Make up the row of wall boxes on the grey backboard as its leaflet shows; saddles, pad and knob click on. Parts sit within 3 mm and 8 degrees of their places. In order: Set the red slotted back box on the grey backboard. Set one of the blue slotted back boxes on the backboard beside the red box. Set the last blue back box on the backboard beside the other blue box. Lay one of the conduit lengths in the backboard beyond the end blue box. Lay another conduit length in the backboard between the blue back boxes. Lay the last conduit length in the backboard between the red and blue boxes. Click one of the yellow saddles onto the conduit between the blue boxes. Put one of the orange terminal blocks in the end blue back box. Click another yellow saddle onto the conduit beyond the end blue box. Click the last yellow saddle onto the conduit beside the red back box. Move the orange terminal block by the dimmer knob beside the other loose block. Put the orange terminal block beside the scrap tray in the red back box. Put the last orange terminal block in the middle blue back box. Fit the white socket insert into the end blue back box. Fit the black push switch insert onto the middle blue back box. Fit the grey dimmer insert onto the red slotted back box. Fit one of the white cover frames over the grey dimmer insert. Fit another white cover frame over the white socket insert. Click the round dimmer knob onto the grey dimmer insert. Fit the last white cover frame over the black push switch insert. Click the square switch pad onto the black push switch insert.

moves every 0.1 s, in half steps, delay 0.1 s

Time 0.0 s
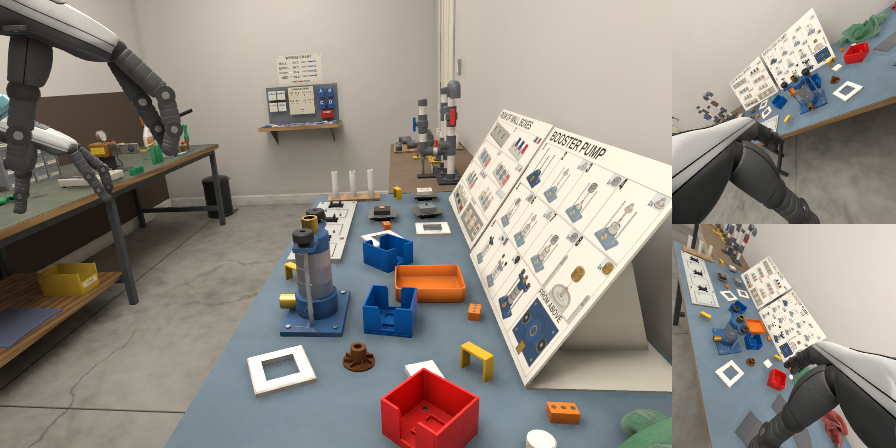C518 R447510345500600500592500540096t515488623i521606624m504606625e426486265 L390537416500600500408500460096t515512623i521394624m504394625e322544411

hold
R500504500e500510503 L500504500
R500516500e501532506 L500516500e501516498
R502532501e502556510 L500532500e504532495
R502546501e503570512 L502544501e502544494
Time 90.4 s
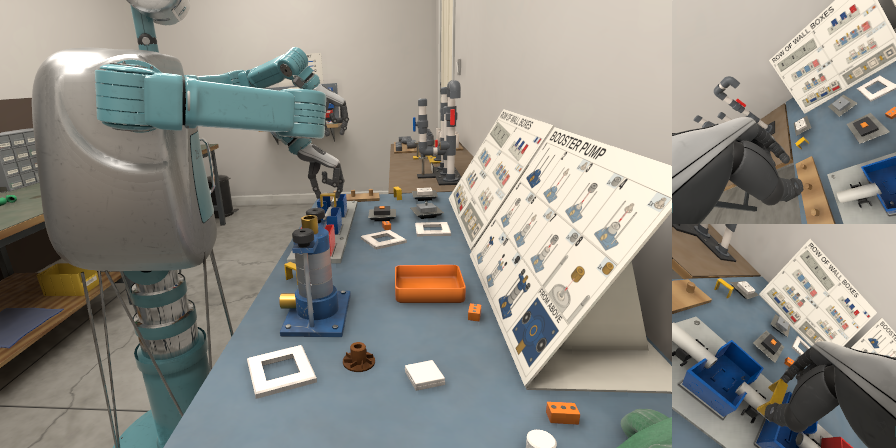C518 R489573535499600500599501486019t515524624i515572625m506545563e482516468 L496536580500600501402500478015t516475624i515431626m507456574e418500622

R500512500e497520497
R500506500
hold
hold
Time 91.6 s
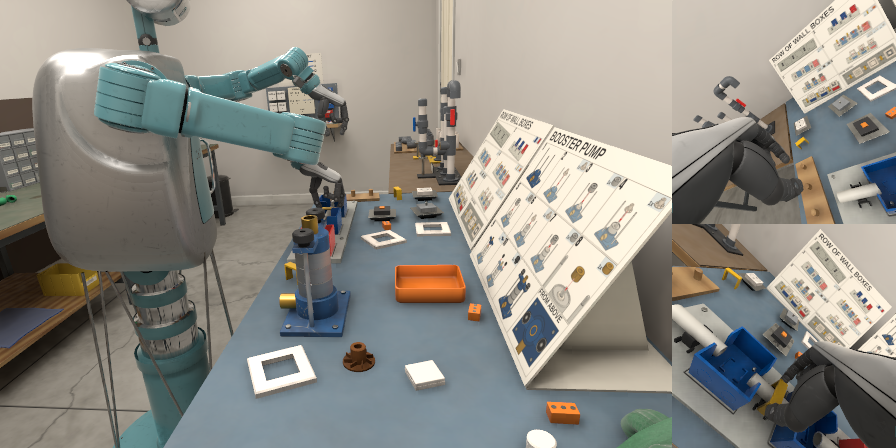C518 R489583535498600501599502488020t515523624i515572625m506545563e480527466 L496536580500600501402500478015t516475624i515431626m507456574e418500622

R500514500
R500518500
R500522500
R501524498e493520499
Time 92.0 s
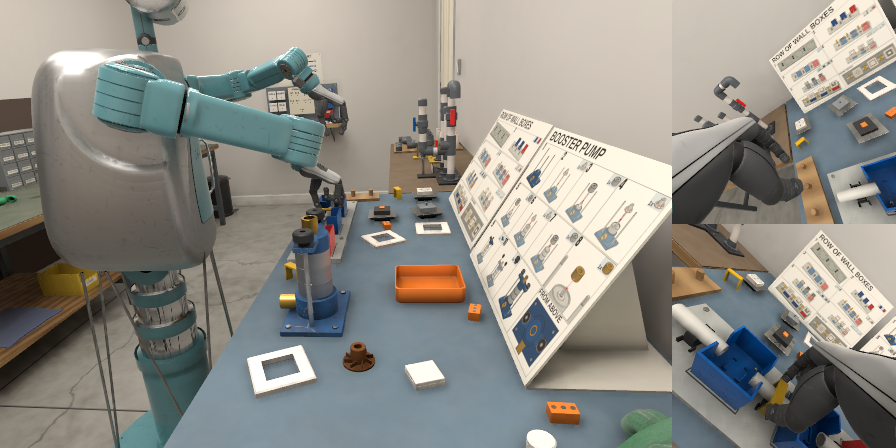C518 R489583535498600502599502489020t514523624i515572625m506545563e479527466 L496536580500600501402500478015t516475624i515431626m507456574e418500622

R500526497e490526497
R500526497e490526497
hold
hold
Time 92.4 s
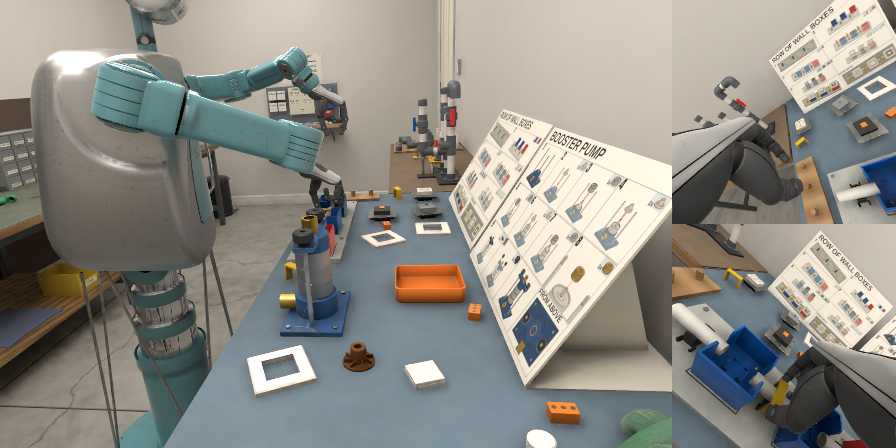C518 R489583535499600502599501489020t514523624i515571625m506545563e478530466 L496536580500600501402500478015t516475624i515431626m507456574e418500622

R501526498
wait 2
R500518497
R500508497
R500502497
R500498500
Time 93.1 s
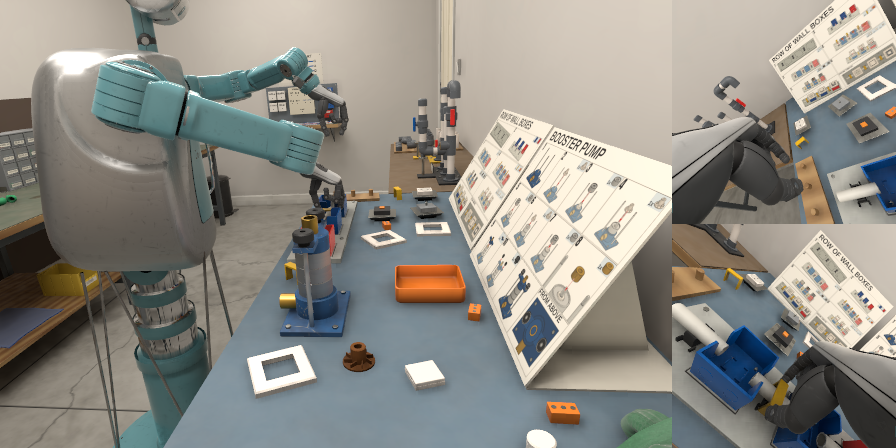C518 R489583535498600501599502489020t514522624i515571625m506545563e479530465 L496537580499600501402500478015t516475624i515431626m507456574e418500622

R500496500
R500494500
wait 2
R500498500t502524493i503477493
Rt500501500i500499500
R500500500t500499500i500501500
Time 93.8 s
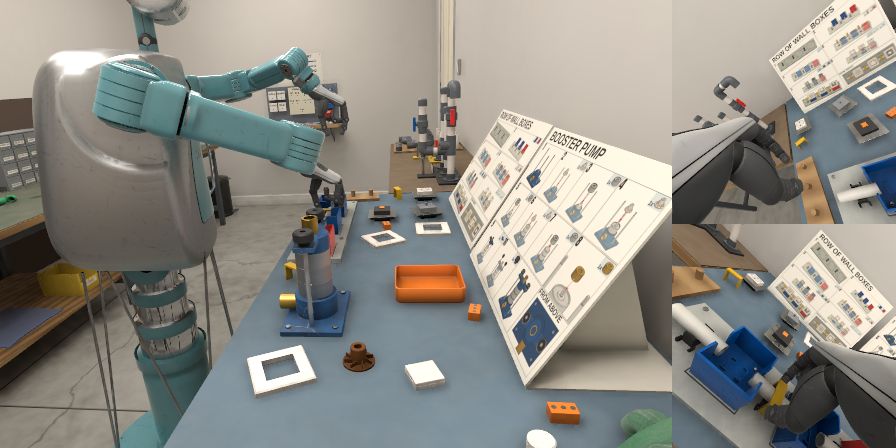C518 R489583535498600501599502489022t514521624i515571625m506545563e478530466 L496536580500600501402500478015t516475624i515431626m507456574e418500622

Rt500499500i500502500
Rt500499500i500502500
Rt500498500i500502500
Rt501492499i500508500m500499504
Rt501493500i500507500m500500506
